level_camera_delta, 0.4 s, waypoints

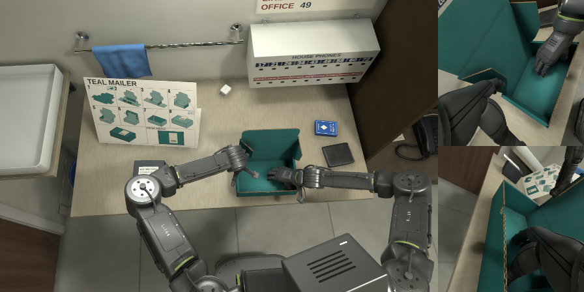R 237 1236 358, 4 100 -1, -88 4 48, 81, tips 13 -7 103, 18 89 104, 3 90 105, -11 90 102, -23 87 86. L 65 1108 365, -13 94 -32, -36 -34 -87, 81, tips 13 31 89, 19 -112 89, 3 -110 91, -10 -111 88, -26 -105 70. Base. Camera 2052, -1 92 39, 100 1 0

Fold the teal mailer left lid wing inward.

R502511499497500496500t496494497i500500500m500508500r500500500l500502500 L538506516500458500500t500500500i499500500m501499499r500500500l500499499 B500500500
